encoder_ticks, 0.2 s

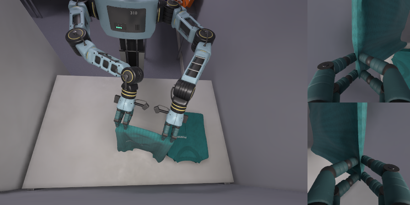R joints 91 -4 -83 53 46 -84 73, 677 6 419, 64 -20 -74, 71 -21 67, 1, tips 17 -7 130, 19 10 131, -19 10 132, -19 -6 130. L joints 97 35 -93 64 -97 52 -164, 735 202 422, 64 -19 -74, -71 21 -67, 0, tips 20 7 129, 19 -10 130, -19 -7 131, -19 10 130. Torso joints 852. Base. Camera 873 82 1056, -43 9 -90, 2 100 9
3089,2002,1106,2650,2574,1091,2884,1,17,-7,130,19,10,131,-19,10,132,-19,-6,130,3149,2441,993,2776,950,2643,186,0,20,7,129,19,-10,130,-19,-7,131,-19,10,130,852,0,0,2048

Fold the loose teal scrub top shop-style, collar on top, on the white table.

3089,1982,1105,2615,2574,1101,2875,0,19,19,112,19,-30,100,-19,-32,99,-19,30,101,3143,2436,997,2755,962,2640,163,0,19,-17,114,19,28,101,-19,31,100,-19,-26,102,852,10,10,2063
